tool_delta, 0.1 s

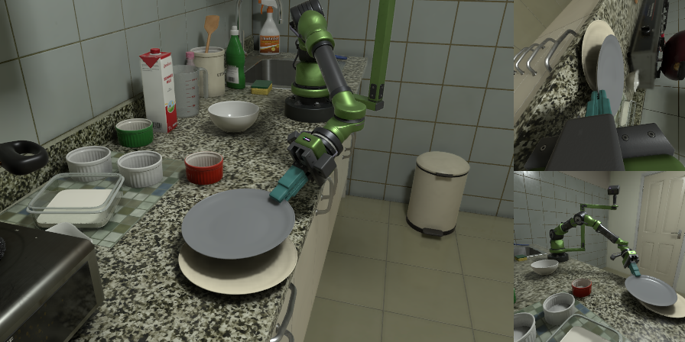R 43 408 713, -65 54 -54, -41 -84 -35, 2. Camera 476, 0 45 90, 100 0 0

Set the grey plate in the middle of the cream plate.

R514513519499513492498
